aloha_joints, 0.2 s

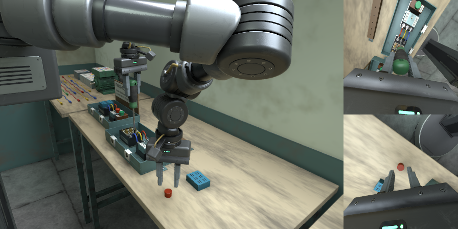R joints 86 44 -122 130 -64 -23 122, 350 -291 870, 0 0 -100, -76 65 0, 34. L joints 115 -1 -112 120 -59 11 135, 384 20 1044, 1 0 -100, -96 -27 -1, 34. Torso joints 805. Camera 73 -736 1272, 50 78 -36, 85 -53 2
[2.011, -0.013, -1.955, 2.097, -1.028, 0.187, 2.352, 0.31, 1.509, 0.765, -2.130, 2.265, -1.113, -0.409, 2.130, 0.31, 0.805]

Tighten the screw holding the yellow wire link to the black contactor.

[1.991, -0.009, -1.957, 2.100, -1.031, 0.167, 2.585, 0.00, 1.511, 0.764, -2.130, 2.267, -1.115, -0.407, 2.133, 0.31, 0.804]
